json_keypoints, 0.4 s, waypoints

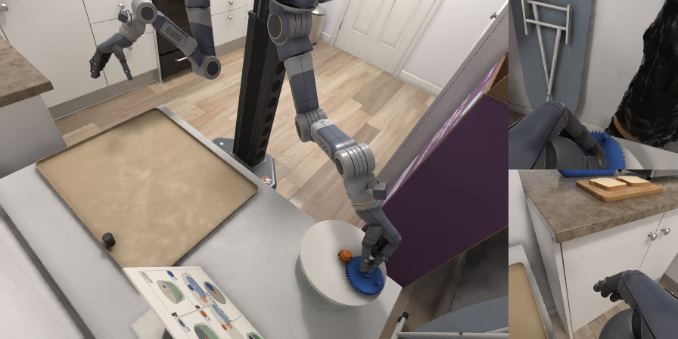R 447 -201 159, 33 39 -86, 67 -74 -7, 96, tips 15 -12 123, 21 106 124, 4 106 125, -13 107 122, -28 104 102. L 381 757 159, 63 27 -73, 50 -86 11, 0, tips 15 -37 126, 18 -47 124, 6 -43 74, -10 -40 66, -21 -39 59. Base. Camera 786 674 726, -55 -37 -75, -68 72 14
{"right": {"points": [406.8, -247.6, 261.8, 408.0, -158.4, 162.8, 486.1, -243.7, 154.7], "thumb": [14.9, -12.0, 123.1], "index": [21.1, 105.7, 124.2], "middle": [4.0, 106.3, 125.3], "ring": [-12.5, 106.7, 121.6], "little": [-28.1, 104.4, 102.2]}, "left": {"points": [306.1, 724.5, 246.6, 386.2, 748.6, 159.9, 376.1, 765.7, 157.7], "thumb": [14.7, -36.9, 126.0], "index": [18.1, -47.2, 124.4], "middle": [6.2, -43.4, 74.0], "ring": [-9.9, -40.3, 65.6], "little": [-21.4, -39.1, 59.4]}, "base": [0.0, 0.0, 0.000]}

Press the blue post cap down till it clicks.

{"right": {"points": [408.7, -244.4, 262.0, 409.6, -155.6, 162.7, 487.8, -240.9, 154.8]}, "left": {"points": [307.9, 728.0, 243.2, 387.9, 751.9, 156.5, 377.7, 769.3, 154.2], "thumb": [15.2, -43.5, 124.0], "index": [17.3, -50.9, 125.1], "middle": [6.4, -43.4, 73.5], "ring": [-9.9, -40.4, 64.8], "little": [-21.1, -39.1, 59.6]}, "base": [0.0, -0.1, 0.000]}
